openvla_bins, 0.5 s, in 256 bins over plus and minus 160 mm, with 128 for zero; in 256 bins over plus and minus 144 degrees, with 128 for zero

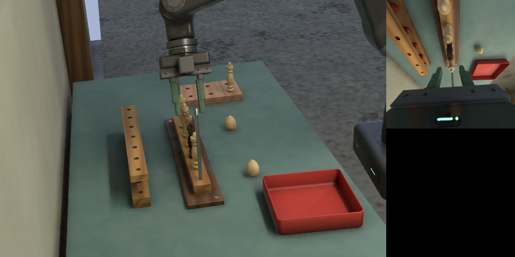R -7 -43 1389, 12 99 3, 99 -12 11, 42. Base. Camera 736, -6 -89 -44

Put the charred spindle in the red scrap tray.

131 165 147 128 128 128 83 128 128 128
